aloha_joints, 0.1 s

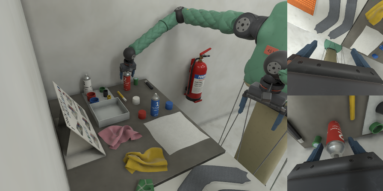R joints 15 88 -40 99 68 -70 110, 568 -788 115, -2 -26 -97, 100 -5 0, 82. L joints 80 54 -75 138 -89 99 -86, 519 167 384, 0 0 -100, 18 -98 0, 110. Torso joints 856. Base. Camera 1175 443 838, -44 -71 -55, -86 51 3
[1.403, 0.936, -1.311, 2.405, -1.554, 1.726, -1.507, 1.00, 0.266, 1.529, -0.694, 1.720, 1.189, -1.228, 1.919, 0.74, 0.856, 0.000, 0.000, 0.000]

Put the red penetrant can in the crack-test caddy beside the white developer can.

[1.403, 0.936, -1.311, 2.405, -1.554, 1.726, -1.508, 1.00, 0.260, 1.515, -0.698, 1.709, 1.175, -1.219, 1.921, 0.74, 0.856, 0.000, 0.000, 0.000]
